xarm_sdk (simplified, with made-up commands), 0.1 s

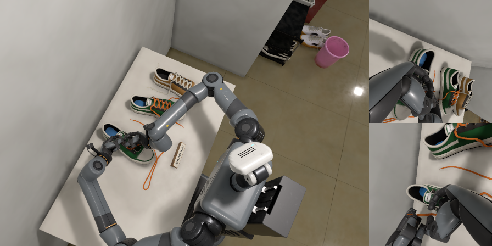R 549 27 135, 67 69 -27, 27 -57 -78, 4, tips 18 32 108, 25 61 109, 6 44 75, -13 40 66. L 560 17 175, -30 -94 -13, -53 5 85, 0, tips 17 -39 108, 24 -50 109, 6 -45 64, -14 -42 56. Base. Camera 238 274 1452, 8 -35 -93, -86 -50 11
right.set_servo_cartesian([548.5, 27.2, 134.7, -109.4, -34.7, -32.9])
right.set_gripper_position(34)
right.move_thumb(17.7, 32.0, 107.7)
right.move_index(25.2, 60.9, 108.7)
right.move_middle(5.6, 43.7, 74.9)
right.move_ring(-13.1, 40.3, 66.4)
left.set_servo_cartesian([560.4, 17.0, 174.6, 99.0, -31.2, -22.4])
left.set_gripper_position(0)
left.move_thumb(17.2, -38.9, 108.2)
left.move_index(24.2, -50.0, 109.3)
left.move_middle(5.6, -45.1, 63.5)
left.move_ring(-13.5, -42.5, 56.3)
base.move(0.0, 0.0, 0.0)

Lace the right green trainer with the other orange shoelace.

right.set_servo_cartesian([548.2, 26.9, 134.9, -109.4, -34.7, -32.9])
right.set_gripper_position(0)
right.move_thumb(17.7, 37.0, 107.7)
right.move_index(25.2, 55.9, 108.7)
right.move_middle(5.6, 43.7, 75.0)
right.move_ring(-13.3, 40.5, 66.0)
left.set_servo_cartesian([560.3, 17.0, 174.6, 99.0, -31.2, -22.4])
left.move_thumb(18.3, -44.7, 105.5)
left.move_index(24.2, -44.4, 106.0)
left.move_middle(5.6, -45.2, 63.6)
left.move_ring(-13.4, -42.3, 56.4)
